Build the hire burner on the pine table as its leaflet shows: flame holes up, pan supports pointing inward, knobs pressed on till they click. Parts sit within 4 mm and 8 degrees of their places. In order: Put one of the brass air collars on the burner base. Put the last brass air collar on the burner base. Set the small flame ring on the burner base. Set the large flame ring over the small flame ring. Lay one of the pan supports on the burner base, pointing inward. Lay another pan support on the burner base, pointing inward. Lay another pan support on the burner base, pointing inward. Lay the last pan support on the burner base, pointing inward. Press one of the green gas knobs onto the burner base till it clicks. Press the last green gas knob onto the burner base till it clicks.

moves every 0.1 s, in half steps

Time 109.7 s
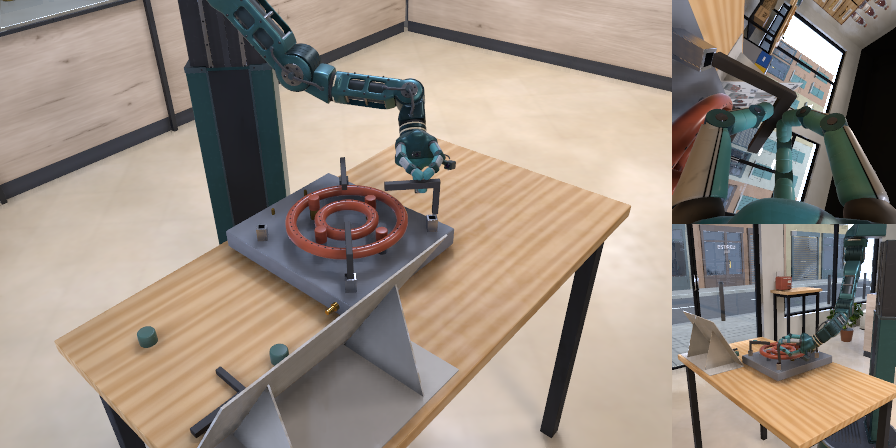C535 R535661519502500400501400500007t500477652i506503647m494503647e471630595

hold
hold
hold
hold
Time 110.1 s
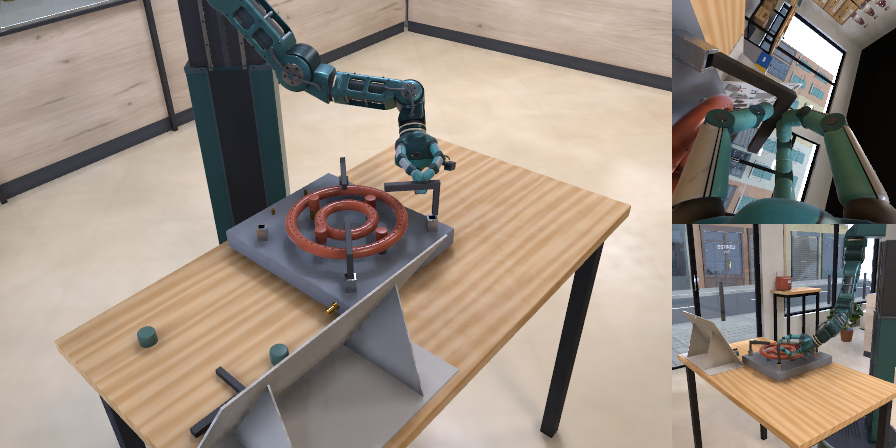C535 R535662519502500400501400500007t500477652i506503647m494503647e471630595

R497498499497500499500
R494500501492502498500
R493502504488502500500
R492502505487502501500
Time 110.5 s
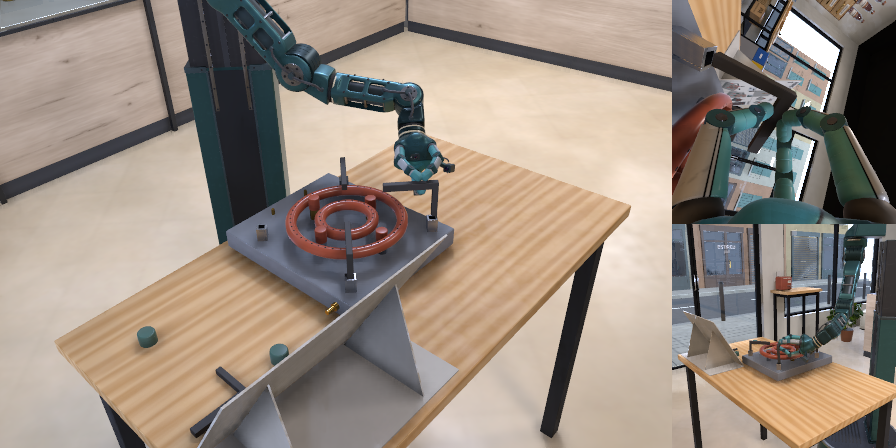C535 R534662519501497400500400503007t500477652i506503647m494503647e472630595

R495502503490500499500
R497508502494500499500
R498510501
R500510500t500532482i479487482m521487481
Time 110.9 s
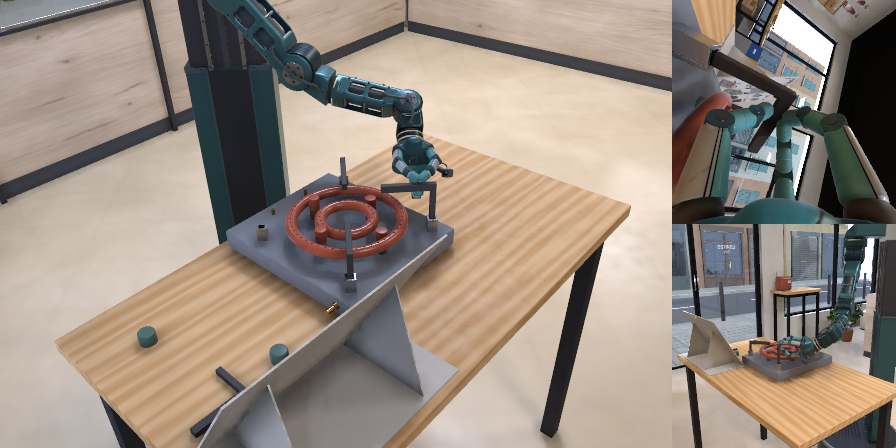C535 R533663520501491400500400509007t500477652i506503647m494503647e472630596

R500510500
R500510500
R498512501
R500510500
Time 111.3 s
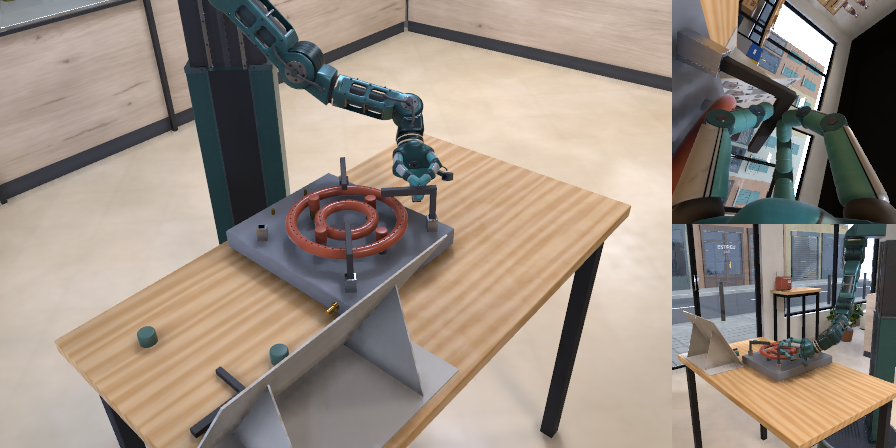C535 R533666520501491400500400509007t500477653i506503647m494503647e473629595

R500512500
R500510500
R500510500
R500510500
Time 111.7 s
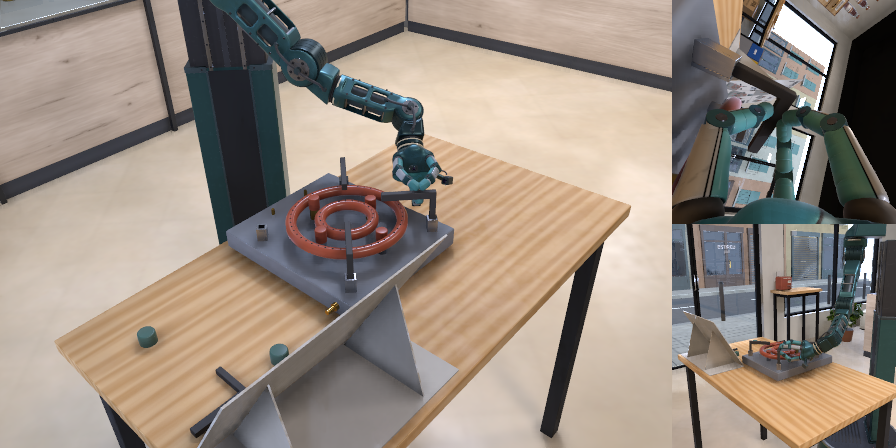C535 R533668520501491400500400509007t500477653i506503647m494503647e475627595

R498512501
R498512501
R500508500
R500504500
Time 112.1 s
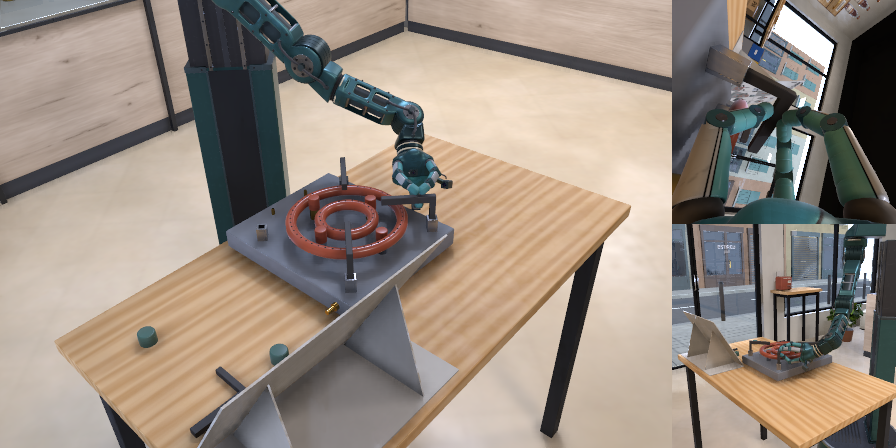C535 R533670520501491400500400509007t500477653i506503647m494503647e478625594

hold
Ri480487482m521487481
Ri480487482m521487481
Rt500520491i487492490m513491490
Rt500504499i498498499m502498499
